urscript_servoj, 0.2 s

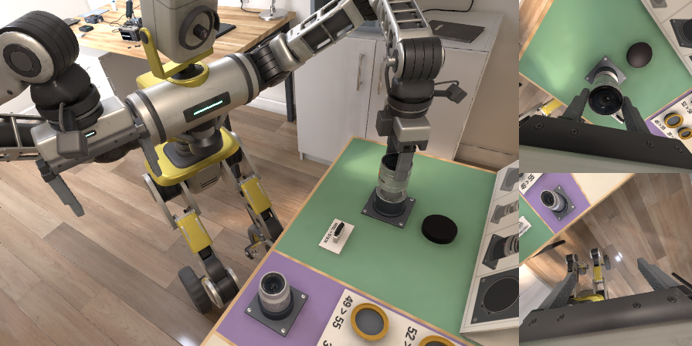R joints 155 54 -114 107 -47 109 -128, 315 -251 1055, 0 0 -100, 0 -100 0, 110. L joints 133 35 -126 89 -56 84 -87, 471 206 927, 0 0 -100, 78 -62 0, 58. Torso joints 239. Base. Camera 751 -255 1376, -65 37 -66, 58 81 -12
servoj([2.6992, 0.9506, -1.9925, 1.8659, -0.8179, 1.8961, -2.2368]) # right
rq_move(0) # right
servoj([2.3144, 0.6195, -2.1950, 1.5548, -0.9795, 1.4685, -1.5258]) # left
rq_move(121) # left
set_torso([0.239])
set_base([0.000, 0.000, 0.0000])

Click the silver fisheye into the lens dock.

servoj([2.6992, 0.9515, -1.9927, 1.8673, -0.8183, 1.8955, -2.2366]) # right
servoj([2.2687, 0.6431, -2.1548, 1.5712, -1.0257, 1.4694, -1.4773]) # left
rq_move(162) # left
set_base([0.000, 0.000, 0.0001])
